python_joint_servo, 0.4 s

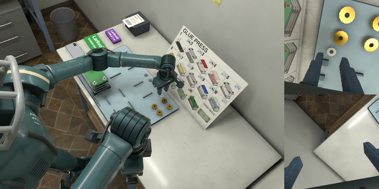R joints 147 22 -115 84 -39 98 -127, 404 -102 437, 0 0 -100, 0 100 0, 110. L joints 68 38 -59 56 -114 94 -49, 586 365 64, 0 0 -100, -87 -49 0, 31. Torso joints 389. Base. Camera 393 -297 1054, 7 54 -84, 100 -8 4
right.servo_j([2.565, 0.391, -2.005, 1.460, -0.688, 1.716, -2.213])
right.gripper.move(0.110)
left.servo_j([1.188, 0.672, -1.026, 0.975, -1.983, 1.640, -0.849])
left.gripper.move(0.031)
torso.move(0.389)
base.move(0.000, 0.000, 0.000)

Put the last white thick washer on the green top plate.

left.servo_j([1.144, 0.652, -1.040, 0.931, -1.993, 1.571, -0.867])
